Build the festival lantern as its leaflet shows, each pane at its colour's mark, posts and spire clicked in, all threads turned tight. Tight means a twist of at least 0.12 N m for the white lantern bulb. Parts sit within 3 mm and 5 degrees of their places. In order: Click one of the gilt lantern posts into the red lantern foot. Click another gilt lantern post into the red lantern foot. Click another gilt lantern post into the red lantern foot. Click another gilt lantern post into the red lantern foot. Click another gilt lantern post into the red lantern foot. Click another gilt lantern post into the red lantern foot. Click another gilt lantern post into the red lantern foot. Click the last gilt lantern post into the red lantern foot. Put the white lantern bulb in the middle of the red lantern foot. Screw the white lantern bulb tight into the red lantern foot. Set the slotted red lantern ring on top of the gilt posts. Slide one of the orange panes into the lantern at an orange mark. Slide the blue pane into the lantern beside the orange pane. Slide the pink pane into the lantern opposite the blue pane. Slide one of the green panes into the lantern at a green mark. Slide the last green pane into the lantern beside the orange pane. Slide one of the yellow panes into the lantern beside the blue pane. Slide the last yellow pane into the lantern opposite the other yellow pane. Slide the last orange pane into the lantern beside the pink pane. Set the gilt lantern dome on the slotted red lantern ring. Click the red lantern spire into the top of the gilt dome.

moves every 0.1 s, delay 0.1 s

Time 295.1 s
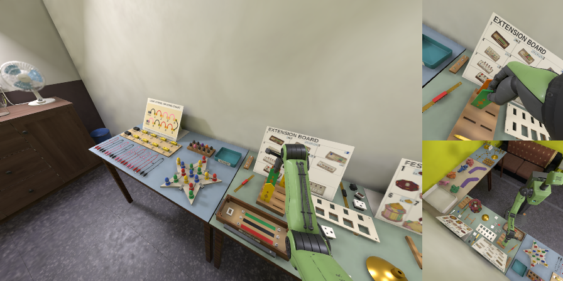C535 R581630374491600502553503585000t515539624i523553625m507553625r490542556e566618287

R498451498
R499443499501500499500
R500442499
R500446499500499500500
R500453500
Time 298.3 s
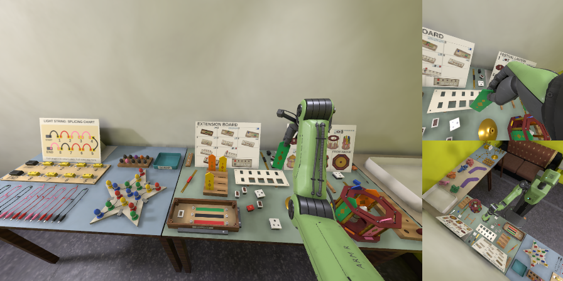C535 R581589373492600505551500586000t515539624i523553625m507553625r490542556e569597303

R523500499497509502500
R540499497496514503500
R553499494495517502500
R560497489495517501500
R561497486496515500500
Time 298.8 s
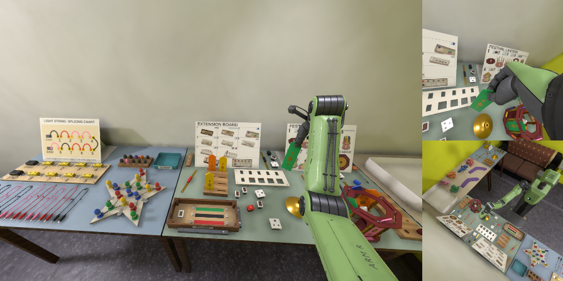C535 R595589372489599501565507575000t515539624i523553625m507553625r490542556e577591302

R561496483498514498500
R561495481499513497500
R560496478499512497500
R559497476499511497500
R558497474499512496500
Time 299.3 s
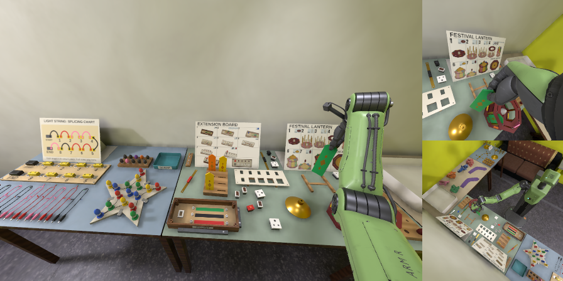C535 R626587364491600499582508557000t515539624i523553625m507553625r490542556e592583297

R557498471500512496500
R555499469501513496500
R554501468501514496500
R554503466502515496500
R553505465503517496500
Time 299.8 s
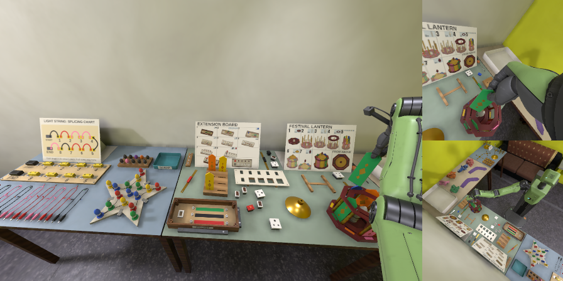C535 R656586350496600500593503537000t515539624i523553625m507553625r490542556e605579287

R550508466505519496500
R545512468506521496500
R533519476506518496500
R521523485504514497500
R509522494502508498500t501514495r499501500
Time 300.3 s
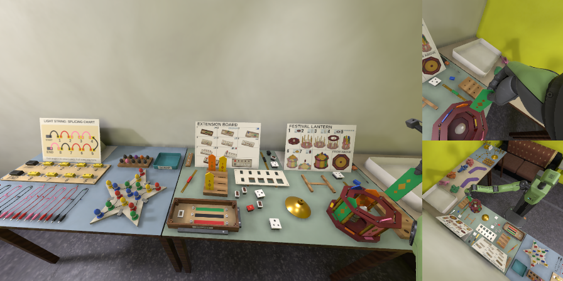C535 R680592334504600509600496505000t515539624i523553625m507553625r490542556e613579276

R502517498500504499500
R499510500
hold
hold
hold
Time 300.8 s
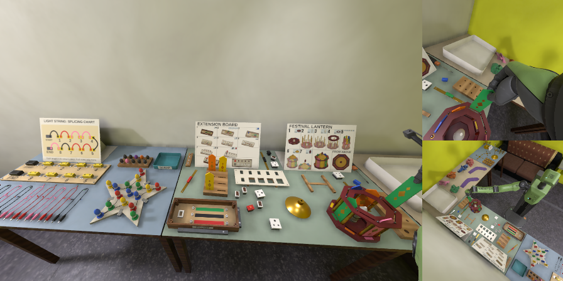C535 R683599333506599510600494497000t515539624i523553625m507553625r489543556e614582273

R499502500500501501500
R498505500
R499508501
R500509501
R500509500500501500500
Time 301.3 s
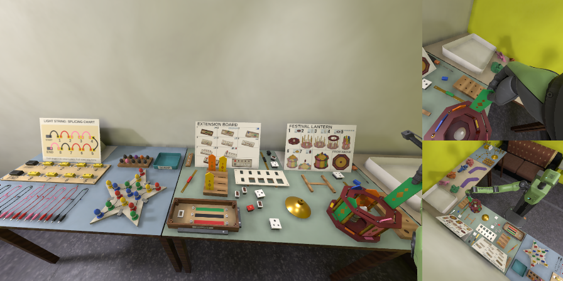C535 R682601333505599510600495496000t515539624i523553625m507553625r489543556e614583274

R500508499500502500500
R500505499
hold
hold
hold
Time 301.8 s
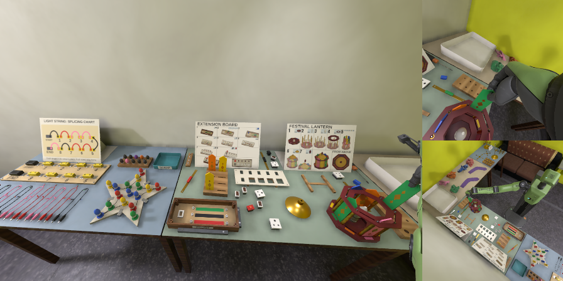C535 R683604333505599510600495495000t515539624i523553625m507553625r489543556e613584273

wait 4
R500501500
R500507500e500507500
R500515500e500516500
R500523500e500523500
R500527500e500525499
R500528499e500525499
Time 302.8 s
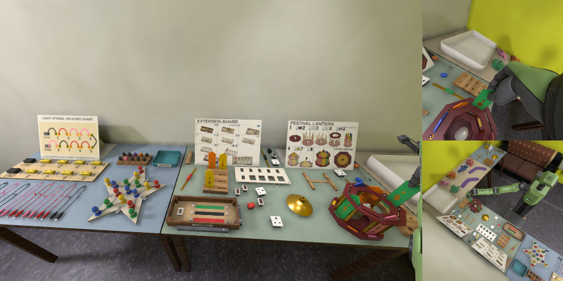C535 R683605333505599510600495495000t515539624i523553625m507553625r489543556e613583273

R499525500e500525499
R499522500e500523500
R499522500e500523500
R500522500e500523500
R500520499e500522500
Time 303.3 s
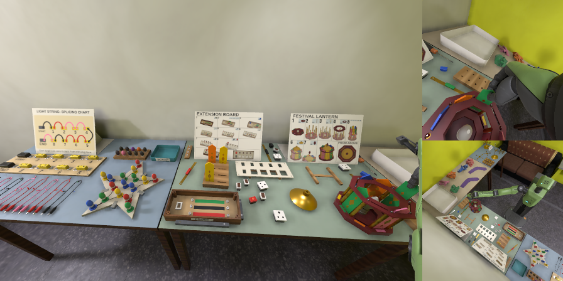C535 R683606333505599510600495495000t515539624i523553625m507553625r489543556e613583273

R500515499e501519500
R500508500
hold
R499499500
hold
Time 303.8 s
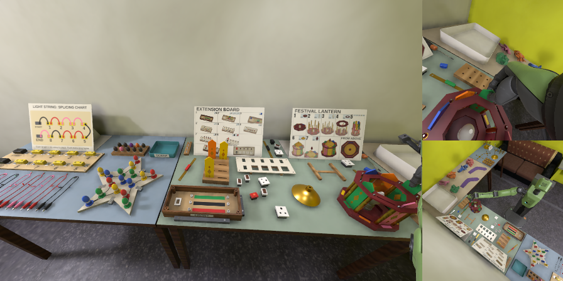C535 R683604333505599510600495495000t515539624i523553625m507553625r489543556e613584273

hold
R500501500
R500504500e500505500
R500509500e500510500
R500513500e500514500
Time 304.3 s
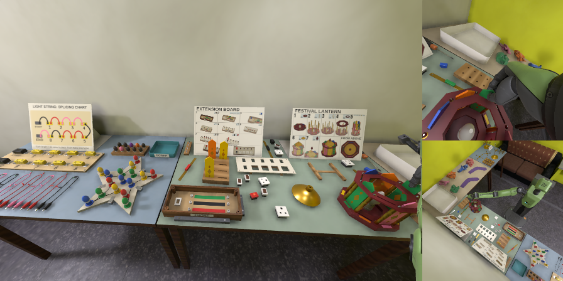C535 R683604333505599510600495495000t515539624i523553625m507553625r489543556e613584273

R500512500e500512500
hold
hold
hold
hold
Rt501513496i499494497m499494497
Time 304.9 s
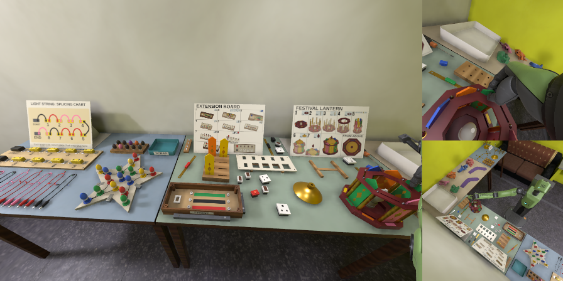C535 R683604333506599510600495495000t515539624i523553625m506553625r489543556e614584273

Rt500506499i500497499m499497499
Rt500499500i500501500m500501500
Rt500498500i500502500m500502500
Rt500497500i500503500m501503500
Rt500496500i500504500m500504500
Rt500495500i500505500m500506500r500499503
Rt500495500m500505500r501498506
Rt500495500r501497507
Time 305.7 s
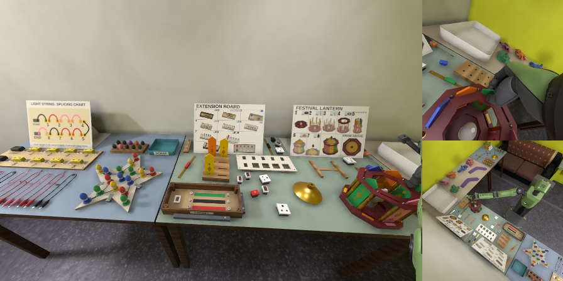C535 R683604332505599510600495495009t515535624i524558625m506558625r489543557e613584273

Rr500498506
Rt500497500
Rr500500502
hold
Rr500500501
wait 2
R499498500t500500501
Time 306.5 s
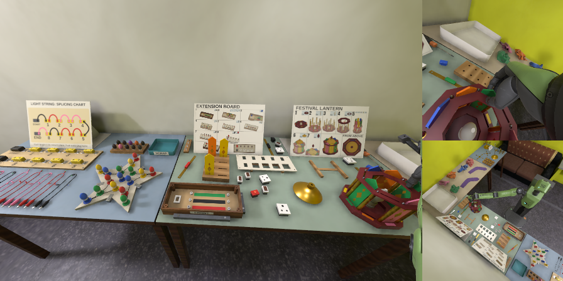C535 R683604333505599510600495495016t515530624i524560625m507561625r490540566e613584273

R499494500e500495500
R500489500t500502500e500489500
R500483500t500503500e500483500
R500479500e500480500
R500474500e500477500
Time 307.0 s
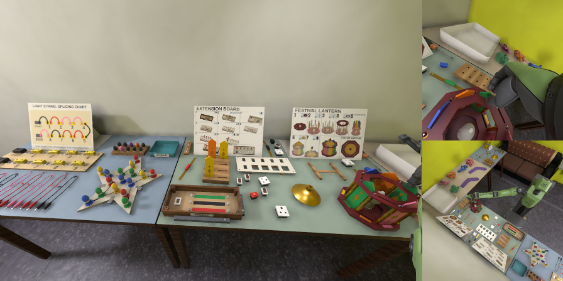C535 R683604332505599510600495495014t515532625i524560625m507561625r490540566e613585273

R500472500e500475500
R500473501e500475500
R500476501e500477500
R500476501e500477500
R499476500e500477500
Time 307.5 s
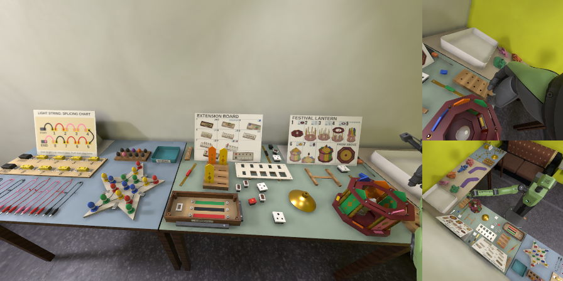C535 R683603332505599510600495495013t515533625i524560625m507561625r490540566e614585273

R499476500e500477500
R500475500e500476500
R500475501e500476500
R500476501e500477500
R500477500e500477500
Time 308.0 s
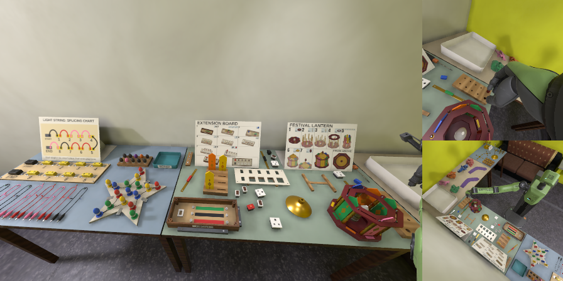C535 R683603333505599510600495495013t515533625i524560625m507561625r490540566e614585273

R500476500e500476500
R500475500e500476500
R500475500e500476500
R500476500e500477500
R500475500e500477500
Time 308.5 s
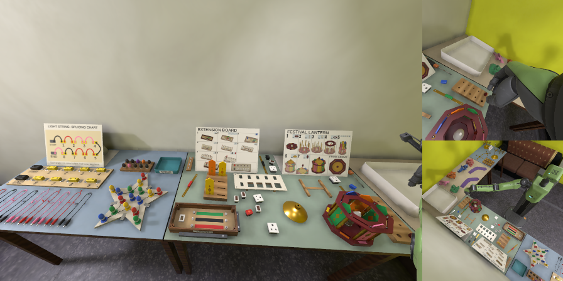C535 R683603332505599510600495495013t515533625i524560625m507561625r490540566e614585273

R500476501e500477500
R500477501e500478500
R499481501e499479500
R499486500e499484499
R500492500e500490499
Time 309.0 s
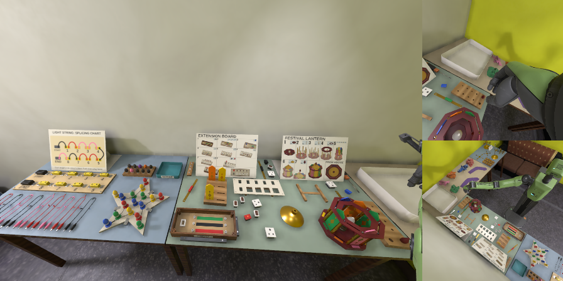C535 R683604333505599510600495495013t515533625i524560625m507561625r490540566e614585273

hold
R500499500
hold
hold
hold
B500500505
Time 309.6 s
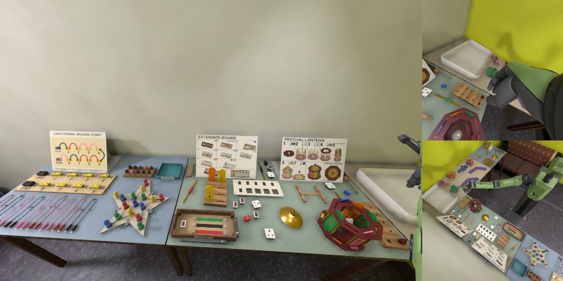C535 R683604333505599510600495495013t515533625i524560625m507561625r490540566e613584273

B500500517
B500500535
R498500502 B500500551
R497500503 B500500563
R497500502 B500500570
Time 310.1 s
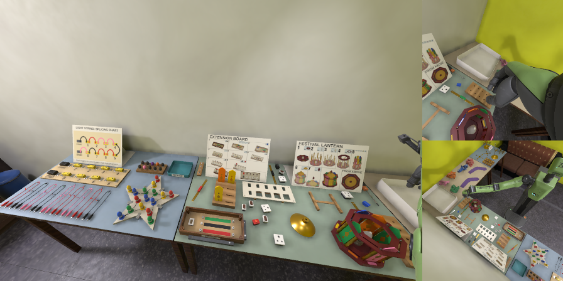C535 R683604333505599510600495495013t515533625i524560625m507561625r490540566e614584271

R498499501 B500500575
B500500575
B500500570
B500500561
B500500549
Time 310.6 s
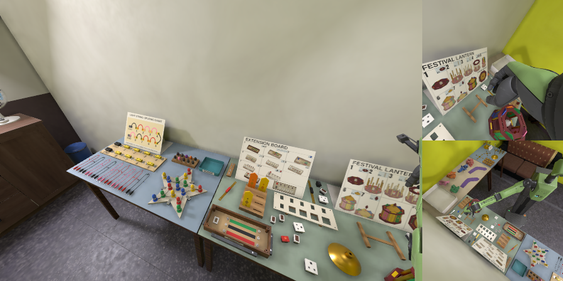C535 R682604333505599510600495495013t515533625i524560625m507561625r490540566e615584270

R501499498500500500500 B500500534
B500500517
R502499498
R502500498
hold
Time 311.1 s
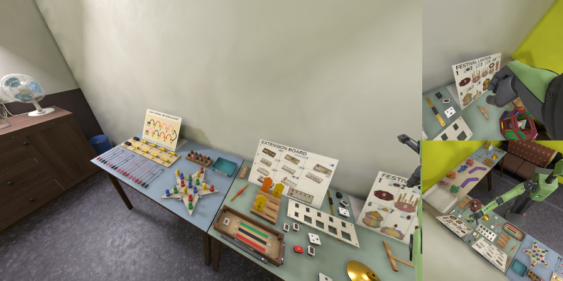C535 R683604333505599510600495495013t515533625i524560625m507561625r490540566e613584273

hold
hold
R493505507499497500500
R486511515498493500500
R475519526497488499500
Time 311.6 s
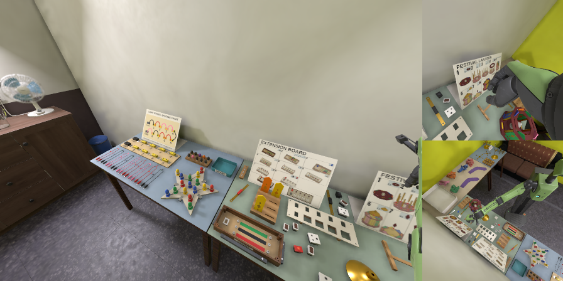C535 R681606334505599509600495498013t515533625i524560625m507561625r490540566e613584273

R466523534497484499500i500501500
R459528538496482500500
R457529537496481500500
R455530535497481500500
R453530533498481500500
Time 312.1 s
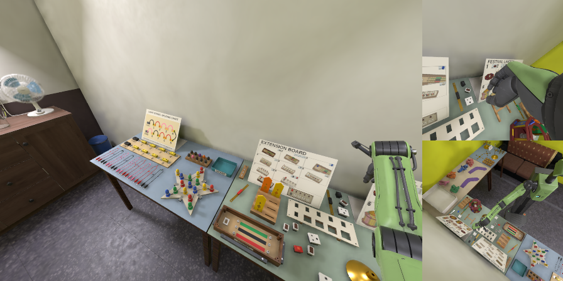C535 R663619350504600504596495527014t515533625i524561625m507561625r490540566e605594278

R451529531498482500500
R449529529498482500500
R447528527498482500500
R446528525499482500500t500499499m500501500
R445526523499482500500
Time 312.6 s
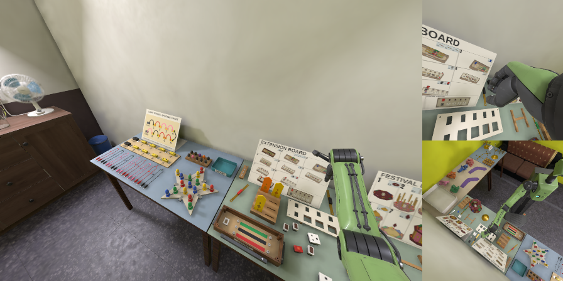C535 R637634365504600501582496557014t515533625i524561625m507561625r490540566e593605282

R444526521500482501500t500499500
R443525518500483501500
R443523516501484501500i500501500
R447520513501485501500
R454516510501487501500
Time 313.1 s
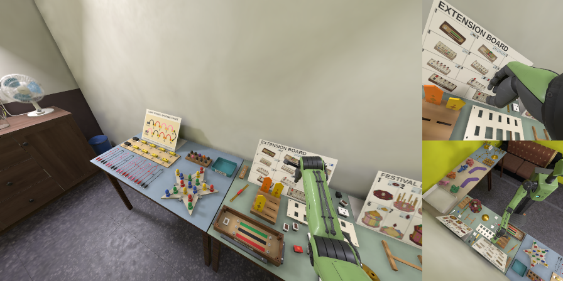C535 R609646374502600502562497579015t515532624i524562625m507562625r490540566e580616283

R466511506501491501500
R477507504501494501500
R488504502
hold
hold
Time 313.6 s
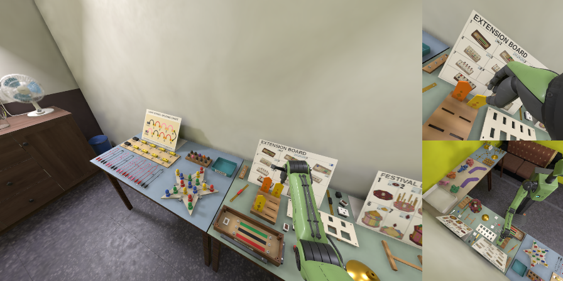C535 R596651376501600504551496586016t515532625i524562625m507562625r490540566e572620282

hold
hold
hold
R499500501
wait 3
R500507500
R500514500500500500500t500501500
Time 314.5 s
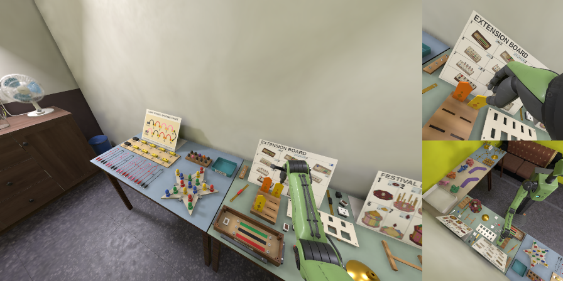C535 R595651376501600504551497586016t515532625i524562625m507562625r490540566e571620282

R500520500i500499500m500499500
R500519500i500501500m499500500
R499517500500500500500i500499500m500499500
R499513500t500504500i500496500m500496500
R499508500500500500500t500505500m500495500
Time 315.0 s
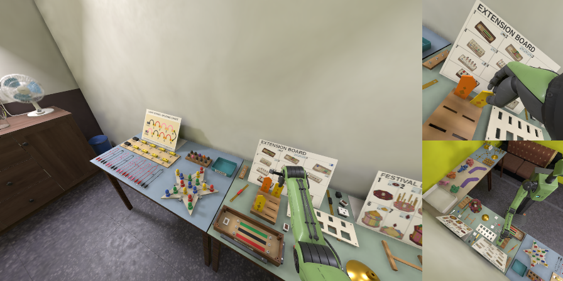C535 R595660376500600504551497586014t515533625i524562625m506561625r490540566e571621281

Rt500505500i500495500m500495500
R500501500t500505500i500495500m500495500
Rt500505500i500495500m500495500
Rt500505500i500495500m500495500
Rt500504498i500498499m500498499
